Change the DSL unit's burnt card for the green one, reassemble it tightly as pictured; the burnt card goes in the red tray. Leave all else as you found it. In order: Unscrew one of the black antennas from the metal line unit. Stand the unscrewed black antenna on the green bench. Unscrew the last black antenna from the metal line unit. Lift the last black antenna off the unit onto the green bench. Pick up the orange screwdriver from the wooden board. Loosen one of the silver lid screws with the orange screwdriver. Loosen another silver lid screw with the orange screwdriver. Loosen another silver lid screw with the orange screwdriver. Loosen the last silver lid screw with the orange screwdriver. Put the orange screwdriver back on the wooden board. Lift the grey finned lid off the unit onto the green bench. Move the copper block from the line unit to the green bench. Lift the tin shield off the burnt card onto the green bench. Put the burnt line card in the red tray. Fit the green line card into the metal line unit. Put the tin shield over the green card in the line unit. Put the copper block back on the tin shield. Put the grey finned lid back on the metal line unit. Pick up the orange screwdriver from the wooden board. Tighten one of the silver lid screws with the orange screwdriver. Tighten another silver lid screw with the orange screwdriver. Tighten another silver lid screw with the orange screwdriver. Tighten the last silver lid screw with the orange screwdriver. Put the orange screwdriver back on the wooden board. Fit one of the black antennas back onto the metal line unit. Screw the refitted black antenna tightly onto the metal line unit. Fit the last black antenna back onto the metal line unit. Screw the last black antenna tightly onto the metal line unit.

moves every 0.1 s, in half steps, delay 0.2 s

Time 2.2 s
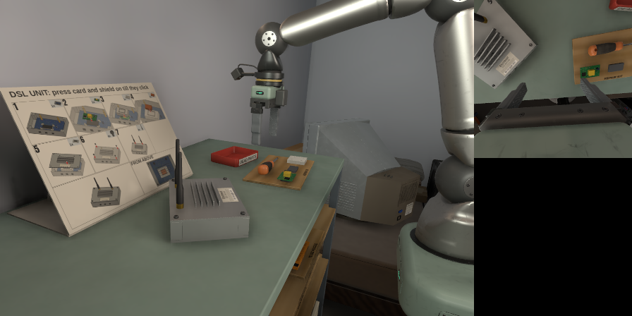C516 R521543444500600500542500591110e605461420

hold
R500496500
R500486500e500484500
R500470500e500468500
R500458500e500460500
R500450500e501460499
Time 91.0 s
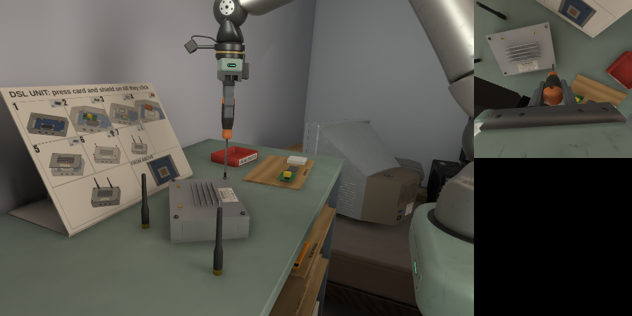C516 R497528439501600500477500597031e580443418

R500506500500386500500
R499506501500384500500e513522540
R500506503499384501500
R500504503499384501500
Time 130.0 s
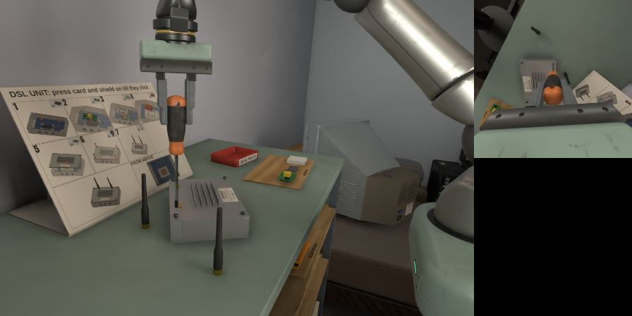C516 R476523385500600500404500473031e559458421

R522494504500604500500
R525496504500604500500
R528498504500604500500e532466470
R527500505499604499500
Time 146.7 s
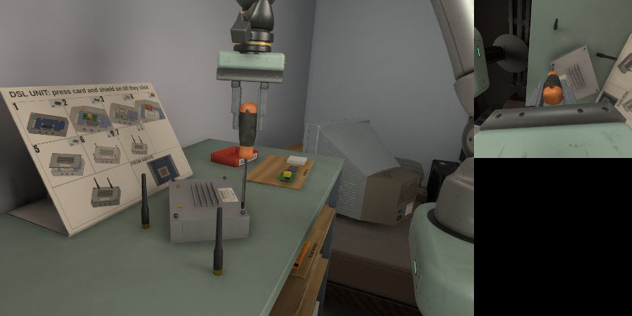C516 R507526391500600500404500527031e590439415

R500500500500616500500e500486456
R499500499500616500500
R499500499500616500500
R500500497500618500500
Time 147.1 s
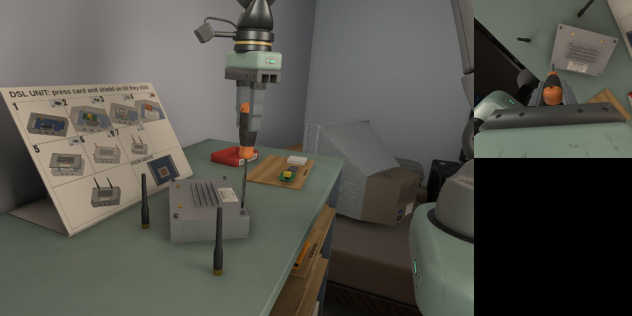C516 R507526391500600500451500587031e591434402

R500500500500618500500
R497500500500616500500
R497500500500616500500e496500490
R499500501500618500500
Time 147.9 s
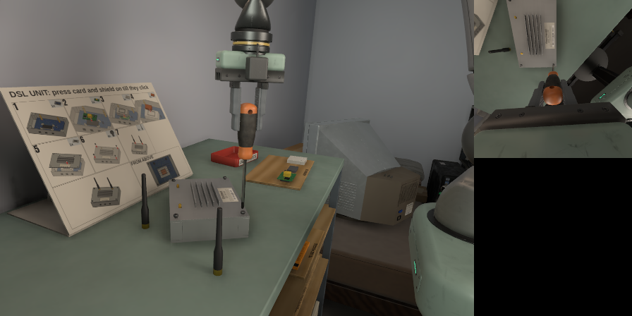C516 R507527390500600500596500528031e590432391

R499500501500618500500
R500500503500610500500
R500500500500568500500
R500500500
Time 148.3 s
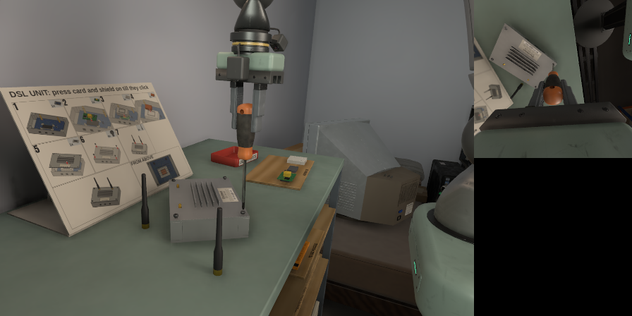C516 R507527391500600500575500434031e589431388

R500498500500504500500
hold
R500500500
R500502500
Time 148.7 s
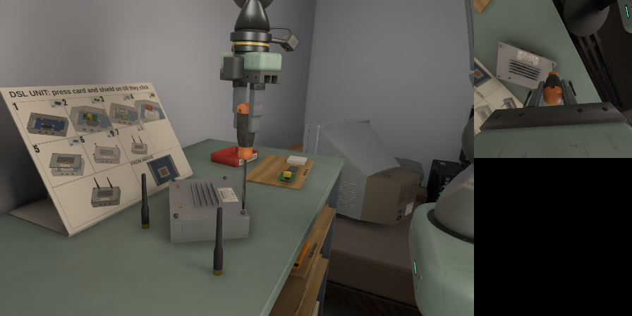C516 R507527391500600500561500420031e589431388

R500510500
R500516500500492500500e492502512
R500512500500452500500e495502515
R500506500500408500500e498502513
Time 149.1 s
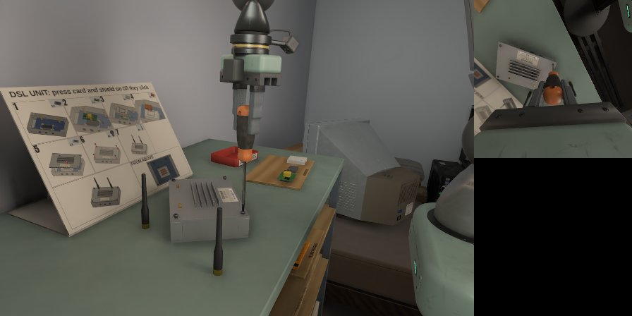C516 R507528391500600500561500421031e589431388

R501506499500390500500
R501506499500386500500
R501506499500384500500
R500506500500384500500
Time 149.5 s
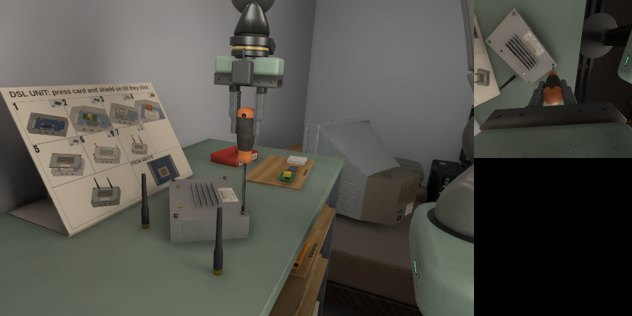C516 R507528390500600500597500476031e589432390

R501506501500384500500e502504520
R501506501500384500500
R501506501500386500500
R501506501501386501500e503504524
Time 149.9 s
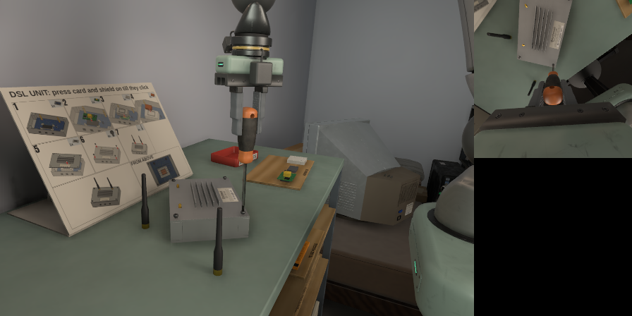C516 R507528390500600500586500550031e589432393

R501506501500384503500
R500506503499384501500
R499506501500384500500
R499506501501384501500e501512543
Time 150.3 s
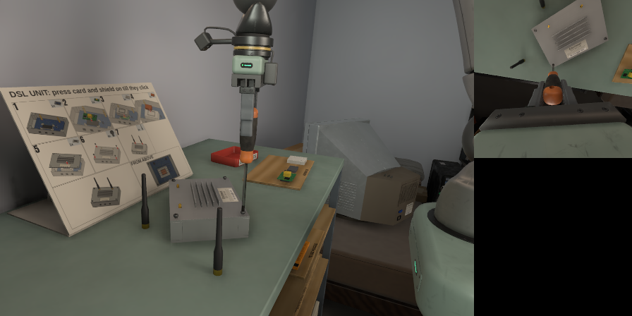C516 R507528390500600500517500599031e590433398

R500506503499384501500
R500506503499386501500
R499506501499386501500e499526561
R499506501499384501500
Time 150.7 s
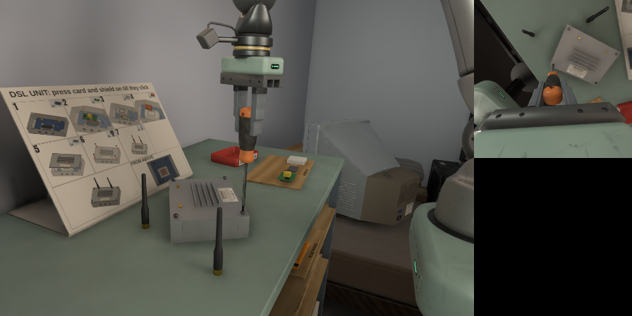C516 R507528391501600500428501569031e589436407

R497506503497384500500
R499506501499384501500
R499504501499384501500e487548574
R499500501497398500500
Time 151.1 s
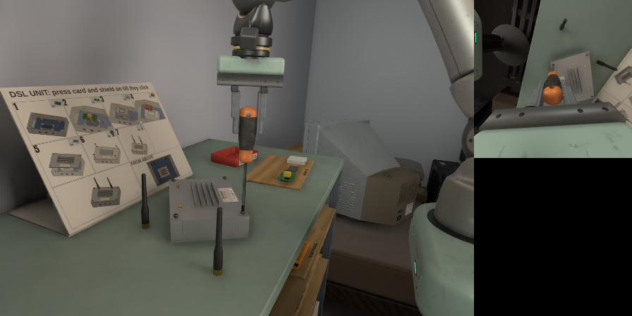C516 R507528391501600500400501500031e588442420

R499492501497468500500
R501484499499544501500
R503486497501590501500
R501496499500608500500
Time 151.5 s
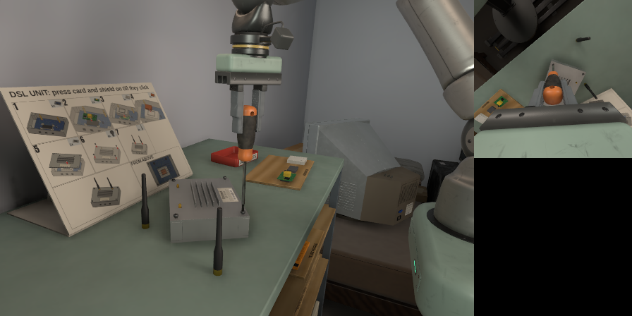C516 R507527391500600500415500448031e586449431

R501500499500614500500
R500500500500618500500e508468435
R500500497500618500500
R500500500500616500500
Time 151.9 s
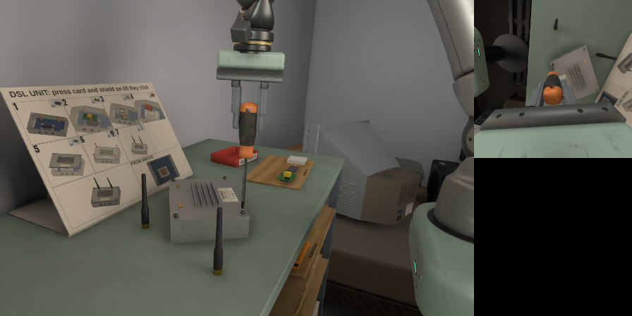C516 R507526391500600500404500527031e590439416

R501498499500616500500
R500500497500616500500
R500500497500616500500e497490467
R499500499500618500500
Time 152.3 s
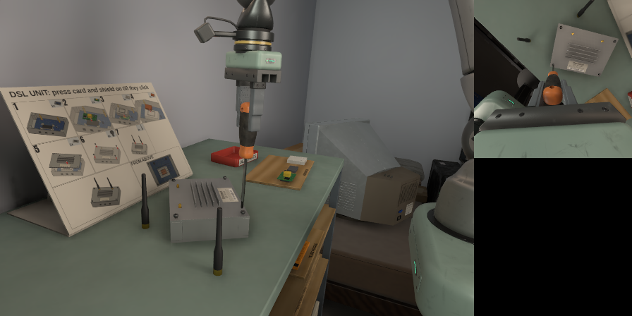C516 R507526391500600500461500592031e591434403

R499500501500618500500
R499500499500616500500
R499500499500616500500
R497500500500618500500
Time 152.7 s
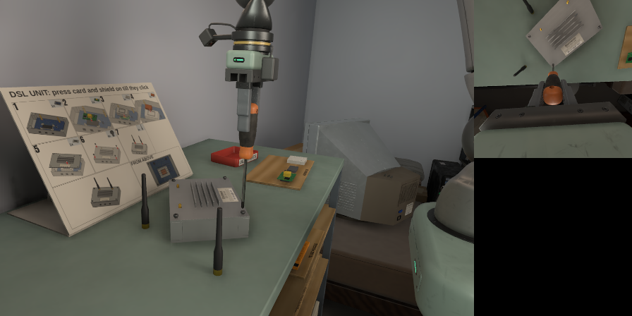C516 R507526390500600500538500593031e590432396

R499500501500618500500
R499500501499618501500e500500492
R499500501501618501500
R499500501500618500500
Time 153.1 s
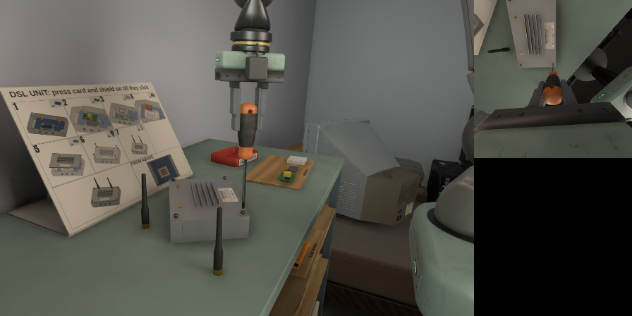C516 R507526390500600500599500517031e590431391

R500498500500616500500
R500500503500608500500
R499500501500568500500
hold
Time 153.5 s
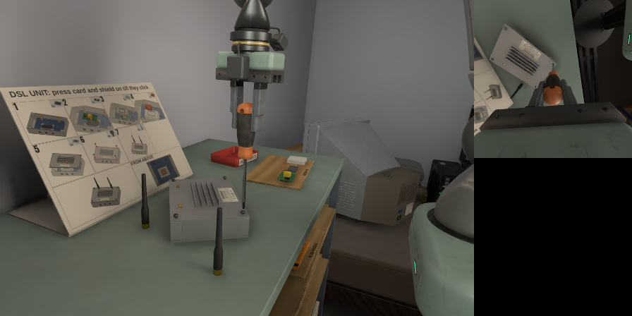C516 R507526391500600500576500434031e589431389

R500500500500504500500
hold
hold
R500508500
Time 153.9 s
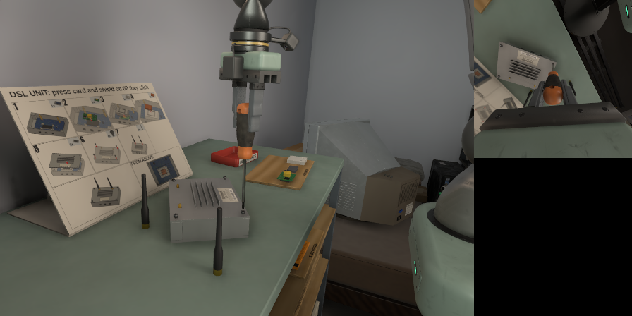C516 R506527391500600500561500420031e589431388

R500516500500492500500
R500512500500452500500
R501506499500408500500e501502516
R501506499500388500500
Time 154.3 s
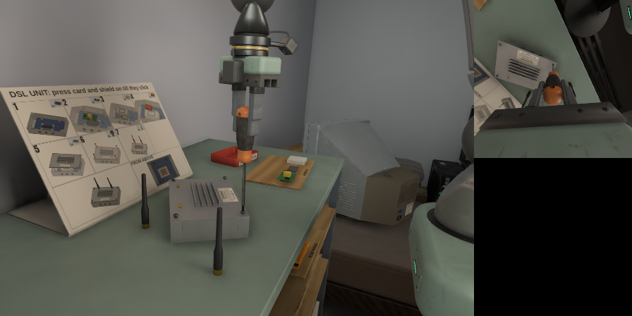C516 R506528391500600500566500425031e589432389

R503506500500386500500
R501506499500386500500
R500506500500384500500
R501506501500384500500e501504521
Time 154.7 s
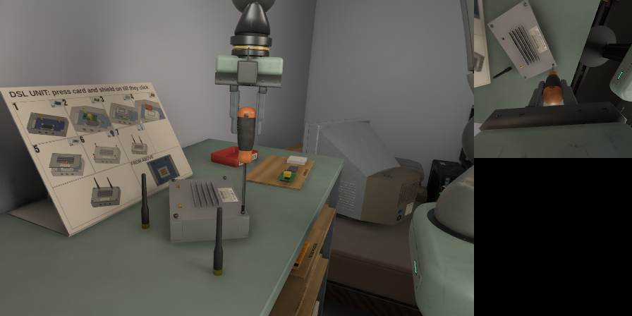C516 R507528390500600500600500498031e589432391

R501506501501384501500
R501506501501384501500
R501506501500384500500e502506528
R501506501500384500500
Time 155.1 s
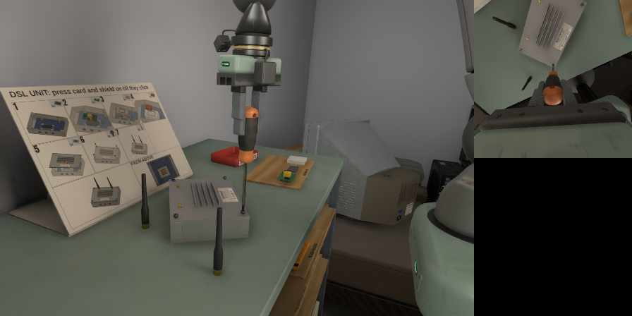C516 R507528390500600500574500568031e589432395

R500506503499384501500
R501506501500384503500e501512540
R501506501499384501500
R500506503499384501500
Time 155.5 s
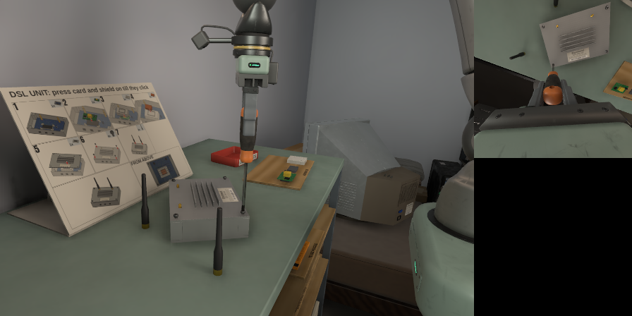C516 R507528390501600500495500600031e589434401

R499506501500384500500e495524559
R499506501500384500500
R499506501499386501500
R499506501497386500500e490542575
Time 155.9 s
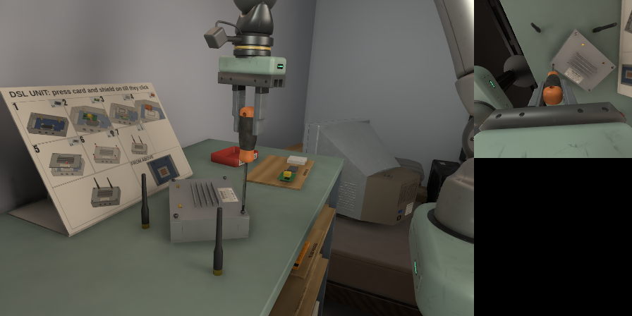C516 R507528391500600501414500551031e589438412

R499506501497384500500
R499504501497384500500
R499500501499398501500
R500492500497466500500
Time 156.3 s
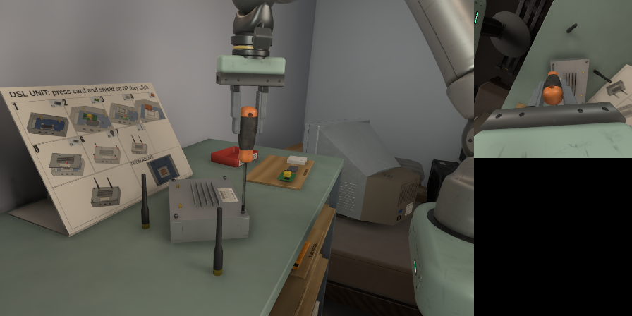C516 R507528391500600501405501468031e587446426

R500484500497542500500e511482482
R501488499500590500500e516462453
R503496500501610499500e517454436
R501498499500616500500
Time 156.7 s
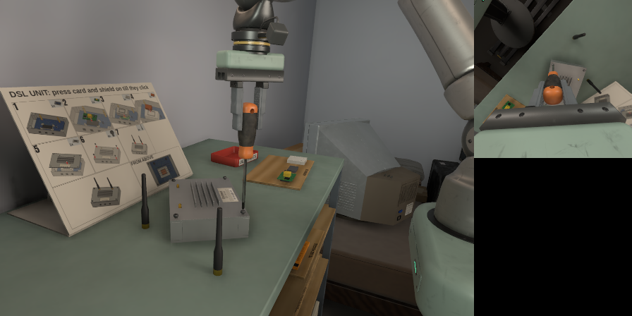C516 R507526391500600499411500454031e586449430

R501498499501616501500
R501500499500616500500e507466434
R500500497500618500500
R499500499500618500500
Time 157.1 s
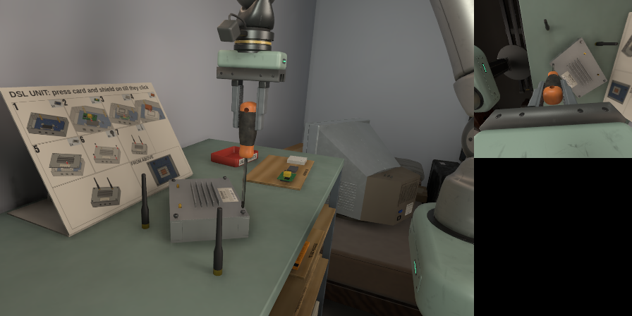C516 R508526391500600500412500548031e590439415

R500500497500616500500
R500500500500616500500e499490460
R499500499500616500500
R497500500500616500500
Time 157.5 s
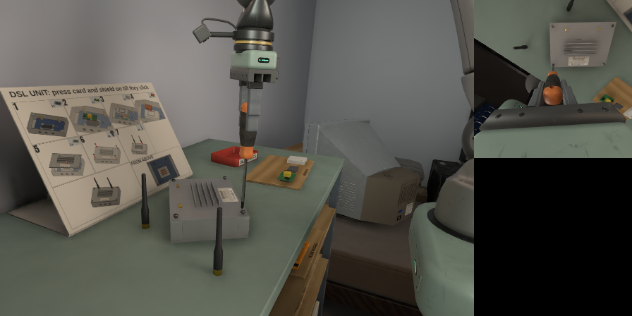C516 R507526390500600500483500599031e591434402

R499500499500618500500
R500500500500618500500
R499500501500616500500e496498487
R497500500500616500500
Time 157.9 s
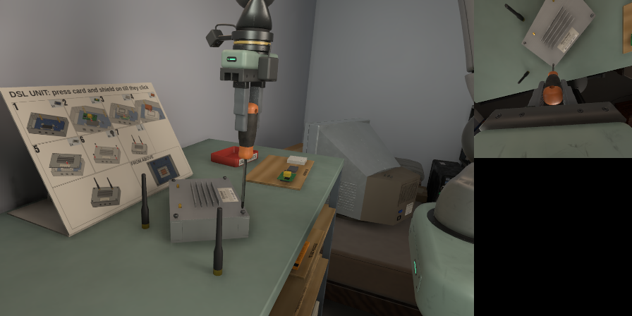C516 R507526390500600500567500575031e590432395

R499500501500618500500
R499498499500618500500
R499500501500618500500
R500500503500618500500
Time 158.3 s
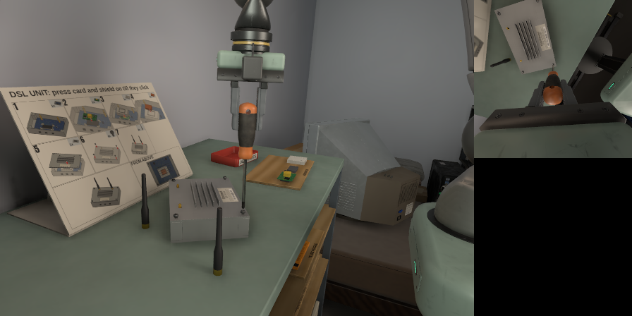C516 R507526390500600500600500506031e590432391

R500500503501608501500
R500500500501566501500
R500500500500524500500
hold
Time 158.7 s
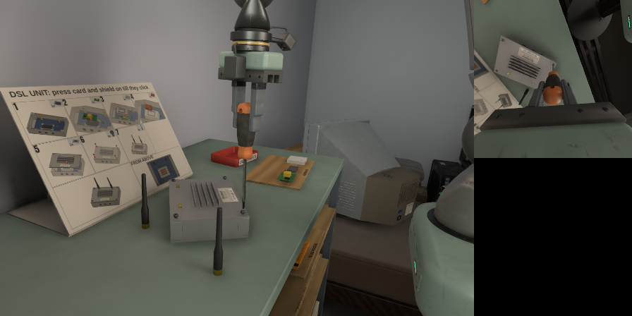C516 R507526391500600500564500424031e589431389

hold
R499508499
R499516499500492500500e494504514
R500514500500452500500
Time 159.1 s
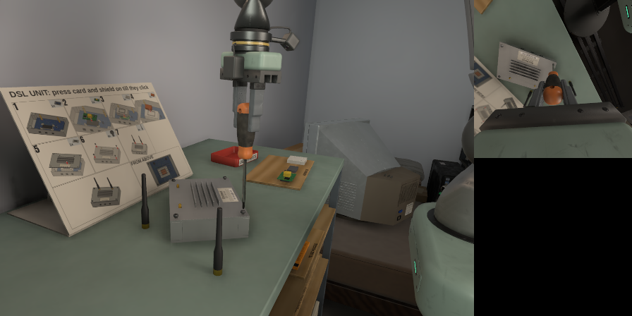C516 R507526391500600500561500421031e589431388

R501506501500408500500
R501506499500388500500
R501506499500384500500
R501506499500382500500e501504518
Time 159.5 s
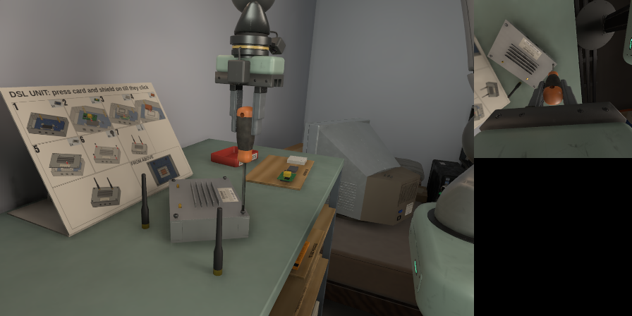C516 R507528390500600500590500456031e589432391

R501506501500382500500
R501506501500384500500
R501506501501384501500
R503506500501382501500e502506528
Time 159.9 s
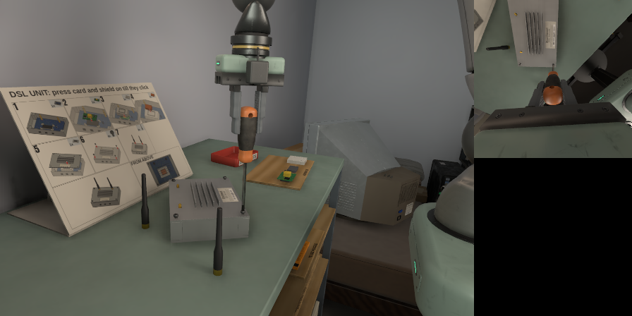C516 R507528390500600500591500542031e589432394

R501506501500382500500
R500506503500382500500
R501506501500382500500
R501506501499384501500e500514544
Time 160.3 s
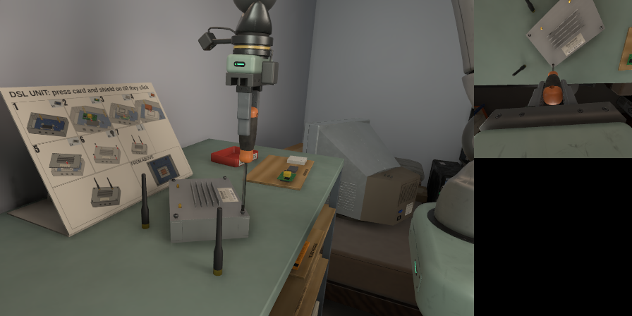C516 R507528390500600500525500597031e590433399

R500506503499384501500
R500506503500382500500e496524561
R500506500500382500500
R499506501499384501500
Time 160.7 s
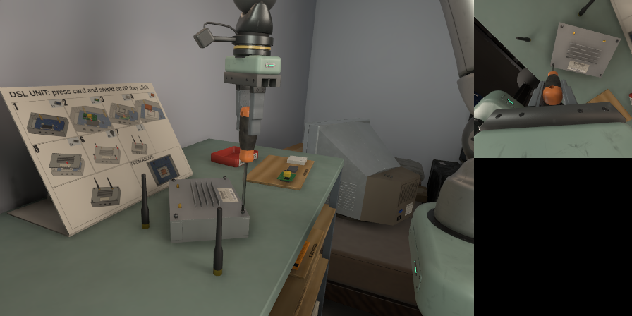C516 R507528391500600500441500581031e590436408

R499506501499384501500e491542573
R499506501499382501500
R499506501497390500500
R499506501497432500500
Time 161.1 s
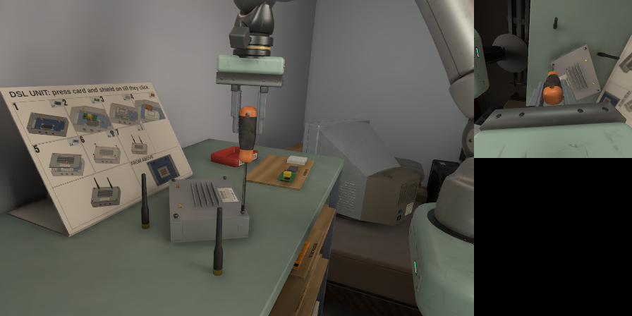C516 R507528391500600501400500506031e588443422

R500506500500476500500
hold
hold
R500496500
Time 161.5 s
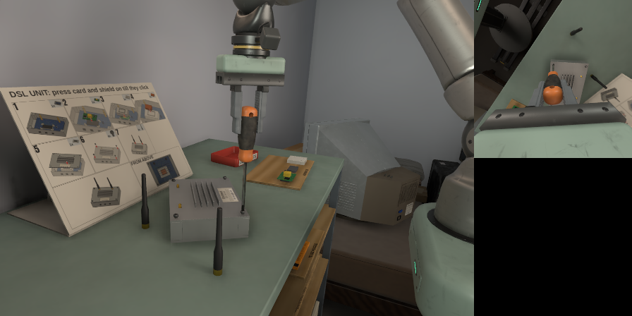C516 R507528391500600500406500466031e586449430

R500486500499502501500
R496470504500516500500
R491460511500538500500
R482470516499568499500
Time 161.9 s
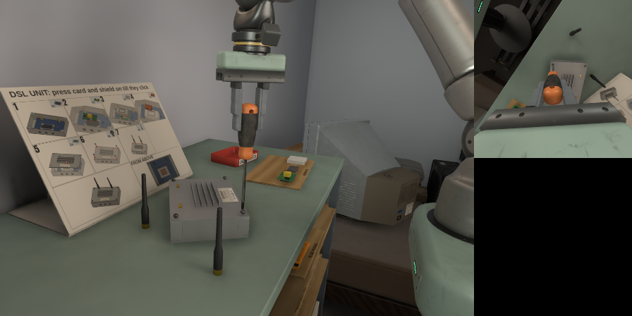C516 R507527391500600500406500466031e587449430

R476486525500594500500e496476460
R469496528500606500500e490478460
R469500531500608500500e486482461
R469500531500608500500e482488465
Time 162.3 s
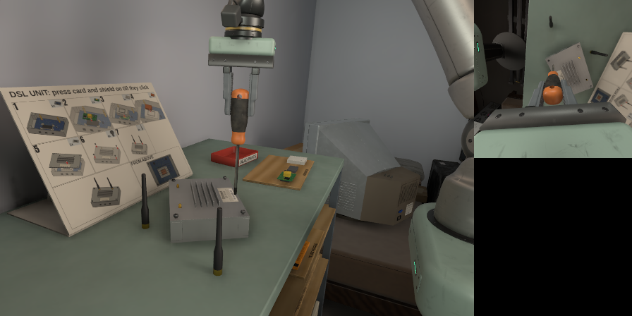C516 R503521395500600500403500525031e587444423

R469500531501608501500e480494472
R469498531501608501500
R466498531500608500500
R466500531500608500500
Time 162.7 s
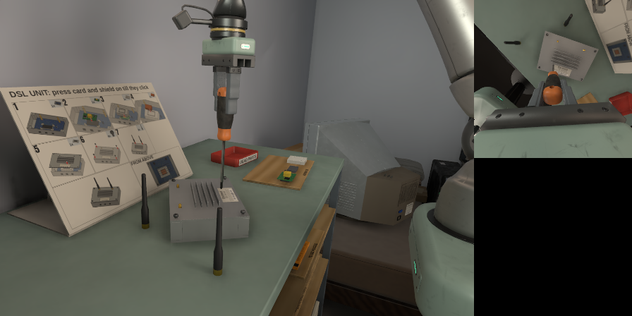C516 R496521402500600500453500588031e584441416

R466500531500610500500
R468500533501610501500e470510495
R468500533501608501500
R466500534500608500500
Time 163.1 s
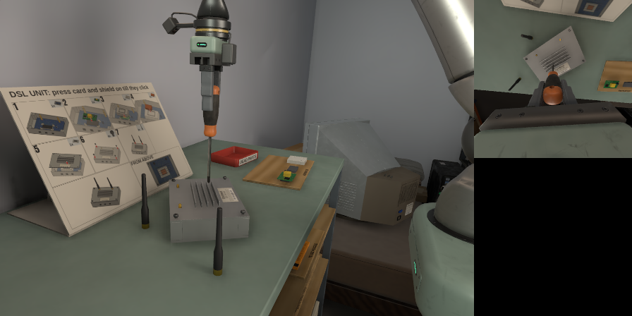C516 R488520409500600500534500594031e577442411

R465498533500608500500
R465500533500608500500
R468500533501610501500e468516497
R468500533501608501500
